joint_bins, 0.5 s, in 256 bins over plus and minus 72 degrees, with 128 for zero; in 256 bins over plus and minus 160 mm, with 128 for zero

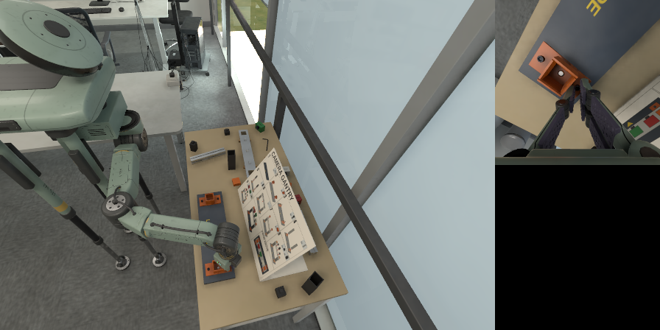R joints 90 92 -86 71 91 -94 28, 592 -509 38, 0 0 -100, 72 69 0, 8. Torso joints 618. Base. Camera 587 -794 939, 12 64 -76, 99 -14 4

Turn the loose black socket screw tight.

128 127 129 129 127 127 57 0 128 128 128 128
